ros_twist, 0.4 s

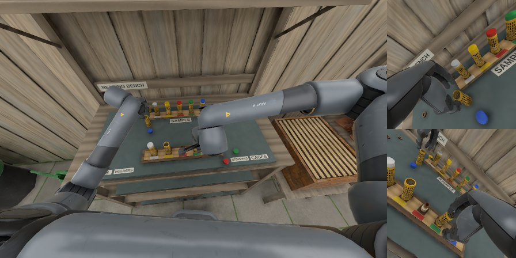R 412 2 126, 0 0 -100, 97 23 0, 38, tips 17 19 124, 26 73 125, 6 74 125, -13 41 65. L 593 293 116, 0 0 -100, -100 -8 0, 40, tips 17 -17 124, 26 -73 125, 6 -73 125, -13 -40 67. Base. Head 3 53. Camera 124 4 621, 60 3 -80, 5 -100 0

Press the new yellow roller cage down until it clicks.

right_twist: {linear: {x: 0.001, y: -0.006, z: -0.045}, angular: {x: 0.01, y: 0.00, z: 0.19}}
right_gripper: {position: 0.038}
right_thumb: {thumb_x: 0.000, thumb_y: 0.000, thumb_z: 0.000}
right_index: {index_x: 0.000, index_y: 0.000, index_z: 0.000}
right_middle: {middle_x: 0.000, middle_y: 0.000, middle_z: 0.000}
right_ring: {ring_x: 0.000, ring_y: 0.000, ring_z: 0.000}
left_twist: {linear: {x: 0.000, y: 0.000, z: 0.000}, angular: {x: 0.00, y: 0.00, z: 0.00}}
left_gripper: {position: 0.036}
left_thumb: {thumb_x: 0.000, thumb_y: -0.009, thumb_z: 0.000}
left_index: {index_x: 0.000, index_y: 0.003, index_z: -0.001}
left_middle: {middle_x: 0.000, middle_y: 0.007, middle_z: -0.001}
left_ring: {ring_x: 0.000, ring_y: -0.001, ring_z: 0.000}
cmd_vel: {linear: {x: 0.000, y: 0.000}, angular: {z: 0.000}}
head: {pan: 0.00, tilt: 0.00}
